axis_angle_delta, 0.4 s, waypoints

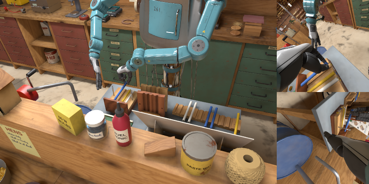R 473 -320 73, 73 -33 -60, 17 94 -31, 28, tips 55 104 74, 27 143 97, 4 150 106. L 388 -81 98, -3 -1 -100, -22 97 0, 0, tips 16 -35 124, 17 -57 125, 7 -45 63. Base. Camera 1099 591 835, -59 -49 -64, -59 80 -6

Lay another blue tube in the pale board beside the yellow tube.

right gripper: 2.8; thumb: 0.0 0.0 0.0; index: 0.0 0.0 0.0; middle: 0.0 0.3 -0.4
left position: 0.0 0.1 -0.7; rotation: -0.45 -0.85 0.28 0.3; gripper: 0.0; thumb: 0.2 -1.3 -0.4; index: 0.1 1.1 -0.4; middle: 0.0 0.0 0.0
base: 0.0 0.0 0.0
